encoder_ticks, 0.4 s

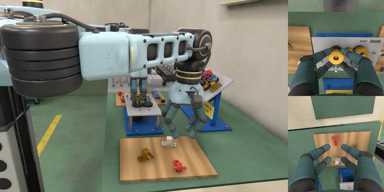R joints 85 64 -83 98 88 -92 -141, 487 -328 135, 0 0 -100, -100 9 0, 26, tips 19 -21 131, 19 21 131, -19 21 131, -19 -21 131. L joints 88 11 -89 96 87 -91 -6, 406 -41 126, 0 0 -100, 1 100 0, 19, tips 19 18 130, 19 -18 130, -19 -15 129, -19 15 129. Torso joints 728. Base. Camera 308 -759 392, 16 93 -34, 99 -16 3
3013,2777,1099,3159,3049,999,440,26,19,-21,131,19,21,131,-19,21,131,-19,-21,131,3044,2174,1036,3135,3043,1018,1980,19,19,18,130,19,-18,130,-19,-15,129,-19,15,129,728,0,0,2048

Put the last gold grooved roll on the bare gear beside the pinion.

3013,2777,1099,3159,3049,999,440,25,19,-22,131,19,21,131,-19,21,131,-19,-20,131,3032,2175,1026,3137,3029,1029,1981,5,19,8,126,19,-1,123,-19,-2,124,-19,2,124,728,0,0,2048
